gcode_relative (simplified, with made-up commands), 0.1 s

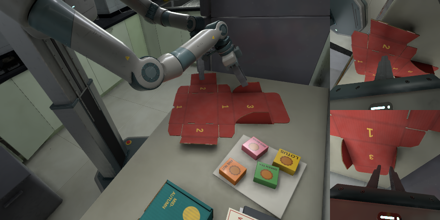R 718 17 94, 47 -4 -88, 10 100 0, 30. L 538 115 72, 6 -49 -87, 94 32 -12, 0. Base. Camera 524 -706 585, -19 74 -65, 98 10 -18

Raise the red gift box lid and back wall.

T1 G91 G1 X3.4 Y3.3 Z-1.1
T2 G91 G1 X-0.1 Y-3.1 Z-6.9 A-1.3 B-1.3 C-3.7 S0.0
